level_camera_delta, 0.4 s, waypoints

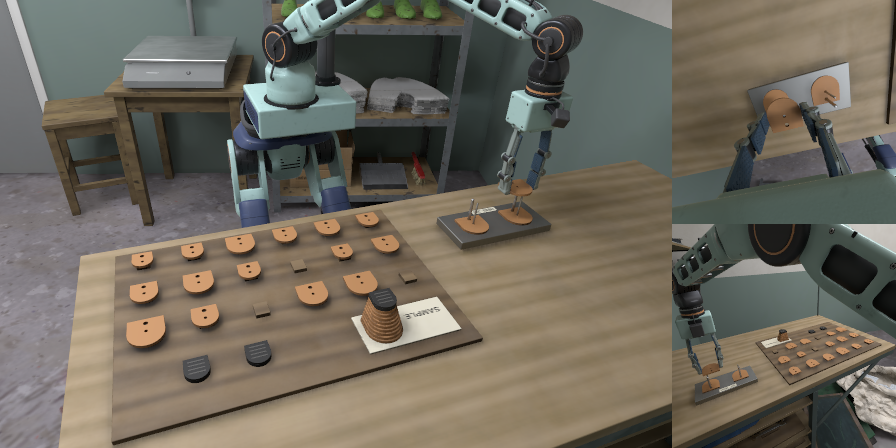R 387 475 875, 0 100 0, -94 0 -34, 56. Base. Camera 1407, 1 56 83, 100 -2 0

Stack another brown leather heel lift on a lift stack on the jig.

R517509506500500499492
